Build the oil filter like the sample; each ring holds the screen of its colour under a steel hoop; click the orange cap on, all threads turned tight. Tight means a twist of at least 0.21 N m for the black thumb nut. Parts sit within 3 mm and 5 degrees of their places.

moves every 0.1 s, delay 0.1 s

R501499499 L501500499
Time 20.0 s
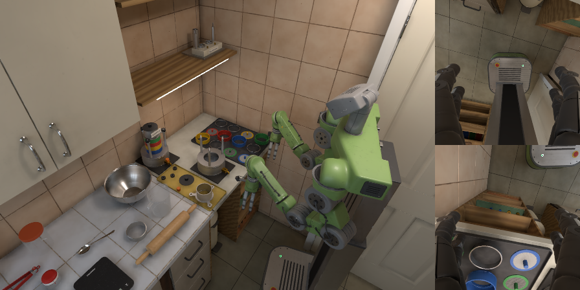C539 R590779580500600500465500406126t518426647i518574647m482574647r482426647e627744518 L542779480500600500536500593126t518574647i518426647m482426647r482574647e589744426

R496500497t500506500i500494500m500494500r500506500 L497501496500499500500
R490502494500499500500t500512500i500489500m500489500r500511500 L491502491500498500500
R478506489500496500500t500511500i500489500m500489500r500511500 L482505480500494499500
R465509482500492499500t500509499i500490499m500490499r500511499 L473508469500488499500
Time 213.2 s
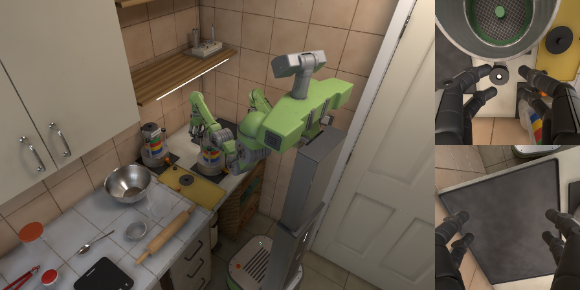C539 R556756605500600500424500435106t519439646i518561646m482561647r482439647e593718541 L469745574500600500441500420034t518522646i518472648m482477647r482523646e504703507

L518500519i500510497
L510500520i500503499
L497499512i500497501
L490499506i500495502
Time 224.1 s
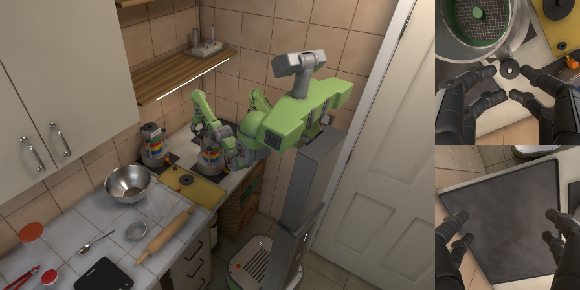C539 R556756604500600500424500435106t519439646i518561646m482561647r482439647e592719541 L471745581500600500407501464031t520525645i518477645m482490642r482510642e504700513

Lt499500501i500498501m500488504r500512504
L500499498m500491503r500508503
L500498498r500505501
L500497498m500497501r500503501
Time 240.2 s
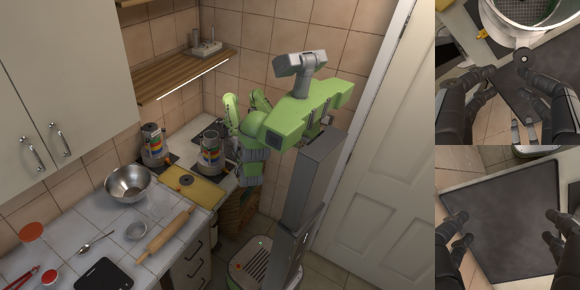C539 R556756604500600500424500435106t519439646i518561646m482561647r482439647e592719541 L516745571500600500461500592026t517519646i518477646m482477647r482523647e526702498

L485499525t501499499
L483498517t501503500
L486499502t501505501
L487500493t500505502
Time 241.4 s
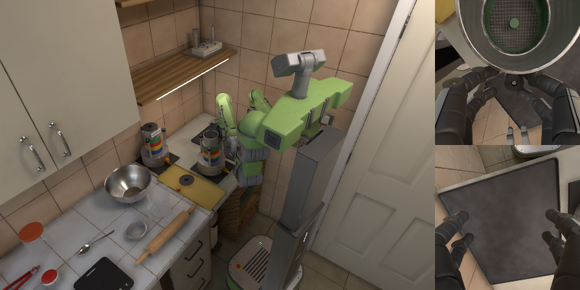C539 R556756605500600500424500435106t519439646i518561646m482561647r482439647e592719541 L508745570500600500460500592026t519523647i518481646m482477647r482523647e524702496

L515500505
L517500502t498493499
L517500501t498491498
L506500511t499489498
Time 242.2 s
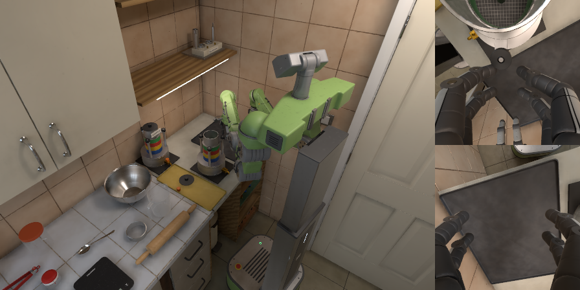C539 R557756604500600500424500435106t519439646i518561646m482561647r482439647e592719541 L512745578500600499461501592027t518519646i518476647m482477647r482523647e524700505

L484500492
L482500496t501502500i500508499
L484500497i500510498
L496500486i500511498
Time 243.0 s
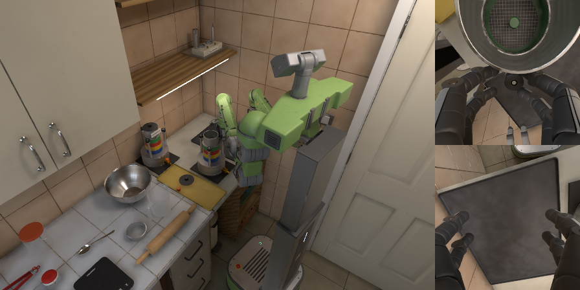C539 R556756604500600500424500435106t519439646i518561646m482561647r482439647e592719541 L508745570500600500460500592029t519525647i518480645m482477647r482523647e524702497

L514500505t499496499
L517500502t498493499
L517500501t498491498
L507500512t498489498
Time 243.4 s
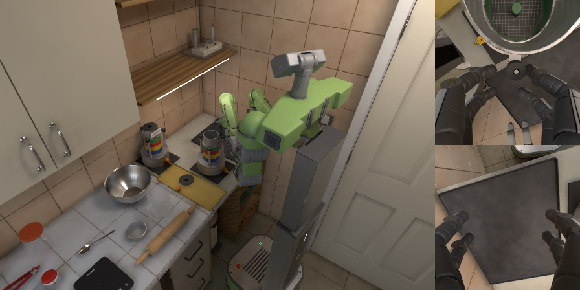C539 R556756605501600500424501435106t519439646i518561646m482561647r482439647e592719541 L513745572500600500460500592037t519530648i518477646m482477647r482523647e526702498

L493499523t499488497
L486498516t500495499
L485500502t501502500
L486501494t501504501
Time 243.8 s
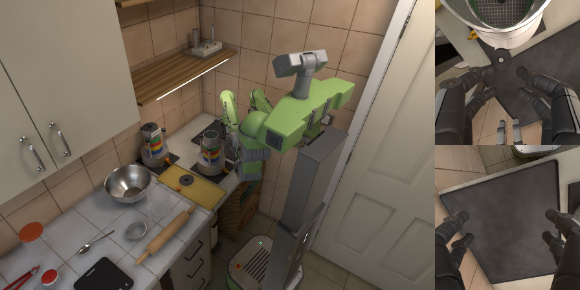C539 R557756604500600500424500435106t519439646i518561646m482561647r482439647e592719541 L512745578500600499460501592028t518519646i518474647m482477647r482523647e524701504

L484500493i500505500
L483500496i500508499
L485500498i500510499
L497499486t500501500i500511498
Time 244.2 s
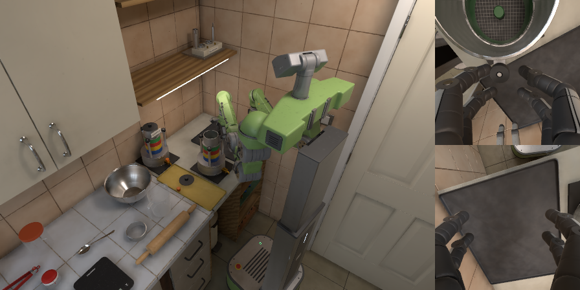C539 R556756604500600500424501435106t519439646i518561646m482561647r482439647e592719541 L506745576500600500460501592035t518522646i518471648m482477647r482523647e521701503

L509499474i500511498
L514499479i500503499
L514499494i500498500
L513499503i500496501
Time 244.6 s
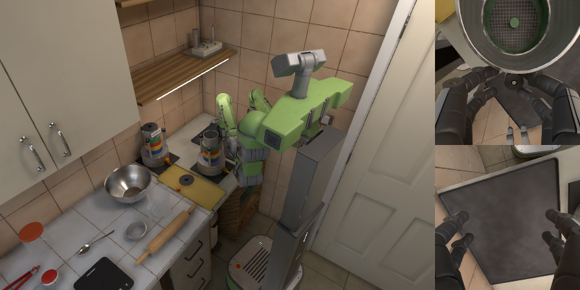C539 R556756604500600500424500435106t519439646i518561646m482561647r482439647e592719541 L508745570500600500460500592028t519525647i518481646m482477647r482523647e524703497

L515500505
L517500502t499493499
L517500501t499490499i500499500
L507499512t498488498
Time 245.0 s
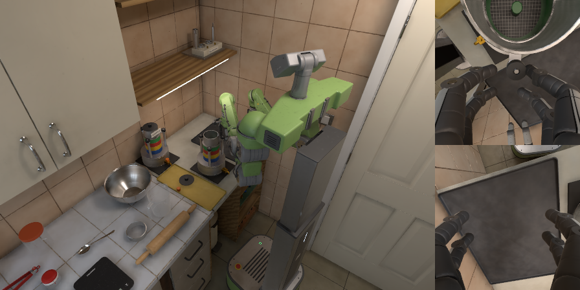C539 R555756605501600500424501435106t519439646i518561646m482561647r482439647e592719541 L512745572500600500460500592037t519531648i518478647m482477647r482523647e526703498

L494499523t499487497
L486499517t500496499
L486500502t500502500
L486500494t500504501
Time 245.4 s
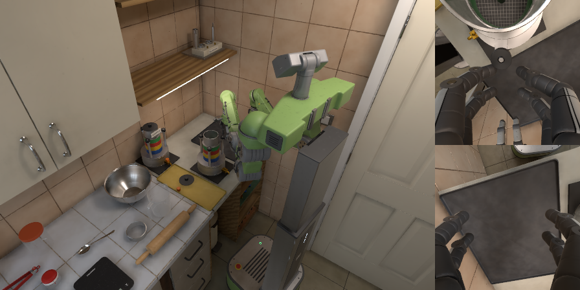C539 R557756604500600500424500435106t519439646i518561646m482561647r482439647e592719541 L512745578500600499460501592028t518519646i518475647m482477647r482523647e524701504

L483500493
L480500495i500506499
L482500497i500510498
L493499493i500512498
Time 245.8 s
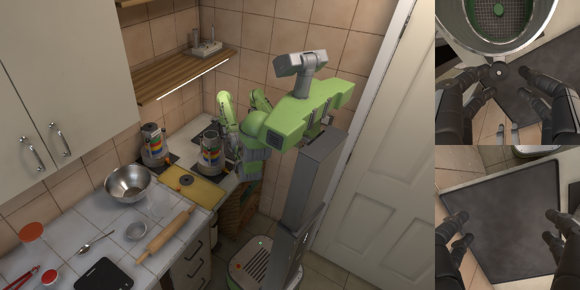C539 R556756604500600500424500435106t519439646i518561646m482561647r482439647e592719541 L507745576500600499460501592037t518522647i518469648m482477647r482523647e522701503

L506499487i500510498
L509499488i500503499
Li500498500
hold
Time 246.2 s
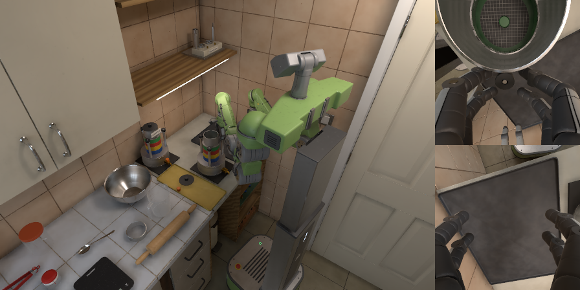C539 R556756605500600500424500435106t519439646i518561646m482561647r482439647e592719541 L506745573500600500460500592025t518522647i518481646m482478647r482523647e523702500

L499500498i500497501
L499500497
L502500491
L507499486
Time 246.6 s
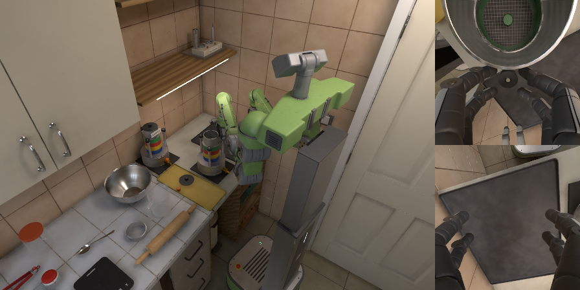C539 R556756604500600500424500435106t519439646i518561646m482561647r482439647e592719541 L507745572500600500460500592029t518522647i518477647m482478647r482523647e523702499

L510499490
L511499499
L514500504t500495499
L517500504500500499500t499494499
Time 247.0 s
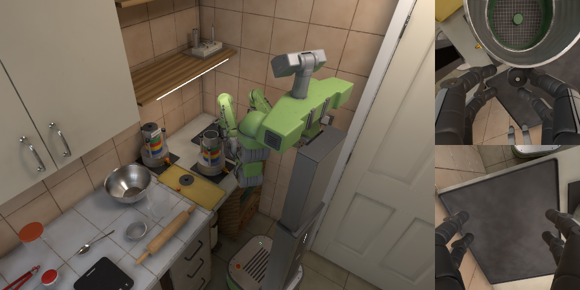C539 R556756604501600500424501435106t519439646i518561646m482561647r482439647e592719541 L509745570499600500460500592034t519528648i518477647m482478647r482523647e525703497

L520500502t499492498
L521500501t498489497
L512499513t498486497
L497499524t498485496
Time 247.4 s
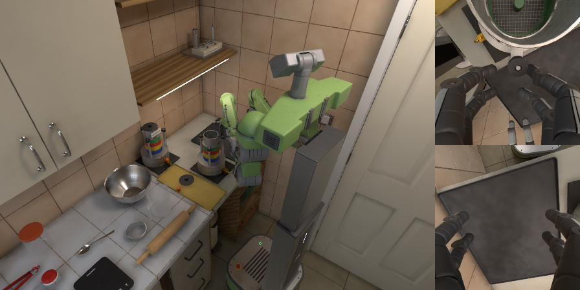C539 R556756605501600500424501435106t519439646i518561646m482561647r482439647e593719541 L515745572500600500460500592035t519528648i518477647m482478647r482523647e526703500

L487499517t499495499
L485500502t500503501
L485500493t501505502
L485499492
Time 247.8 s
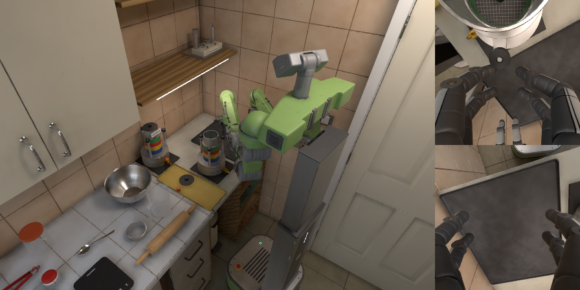C539 R556756605500600500424500435106t519439646i518561646m482561647r482439647e592719541 L511745578501600499460501592030t518520646i518474647m482478647r482523647e524702504

L484499496i500505499
L486500499500499500500t500503500i500506498m500497500r500502500
L496500495500494500500i500507498
L507500490500487501500
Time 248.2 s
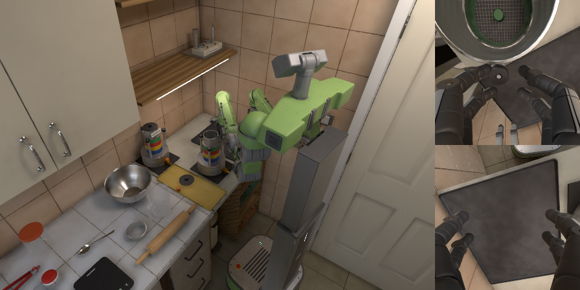C539 R556756604500600500424501435106t519439646i518561646m482561647r482439647e592719541 L506745576501600500458501591037t518524647i518471648m482476647r482524647e522702503

L512499494500477501500i500507498e506503495
L510499501500470500500t500497500i500504499m500504500r500497500e503503504
L506499503500479500500t500491500i500507500m500510500r500491500e501502507
L502500501500492500500t500488500i500510501m500512500r500488500e500501504
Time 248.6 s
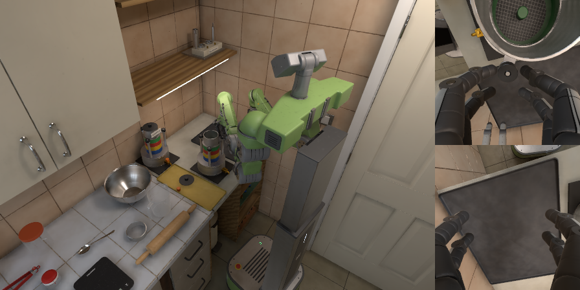C539 R556756604500600500424500435106t519439646i518561646m482561647r482439647e592719541 L509745575500600500434500575030t518524647i518478646m482475647r482524647e523703502

L500500499t500493498i500508498m500510497r500490497
Lt500484492i500520490m500520489r500480489
Lt500475485i500535479m500531480r500470480
Li500533481m500525484r500475485
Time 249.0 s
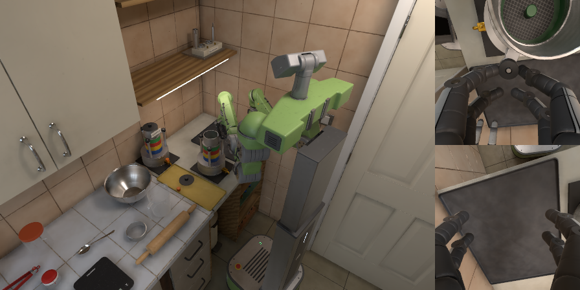C539 R556756605500600500424500435106t519439646i518561646m482561647r482439647e592719541 L509745576500600500429500570021t519520647i518483646m482490644r482510643e524703502

Lt500481492i500523489m500511495r500489495
Lt499483493i500522490m500509496r500491496
Lt499480491i500526487m500513493r500487493
L501499498500501500500t500477489i500530484m500517490r500483490
L502499497500508500500t500474487i500533481m500520487r500480488
L502499496500516500500t500473486i500534479m500522486r500478486
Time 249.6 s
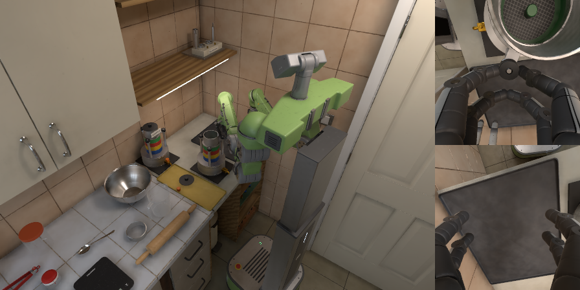C539 R556756604500600500424500435106t519439646i518561646m482561647r482439647e592719541 L510746575500600500432500573020t519520646i518484645m482495641r482505640e524703502

L503499496500519500500i500534480r500478487
L503498495500520500500
L502498495500521500500
L502499495500520500500
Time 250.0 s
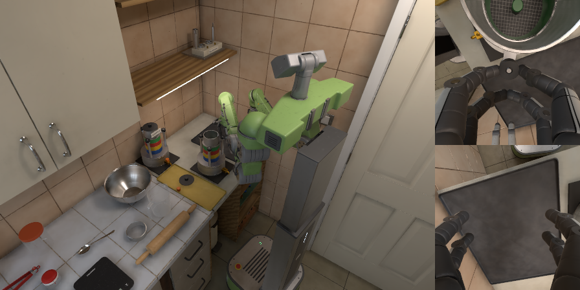C539 R556756604500600500424500435106t519439646i518561646m482561647r482439647e592719541 L510746574500600499454501589020t520520645i518484645m482495640r482505640e524702501

L501498496500513500500
L500499497
hold
Lt500475488i501534480r500479487
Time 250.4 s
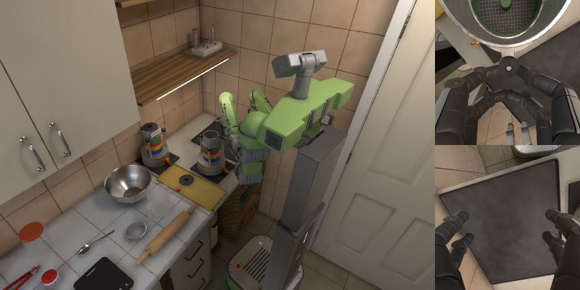C539 R556756605500600500424500435106t519439646i518561646m482561647r482439647e592719541 L511746574500600499465501594018t519518645i518484645m482495640r482505640e524702500

Lt500481492i501527486m500517491r500484491
Lt500493497i500510496m500506497r500494497
L498498498t500501500i500499500m500499500r500501500
Lt500501500
Lt500501500i500499500m500499500r500501500
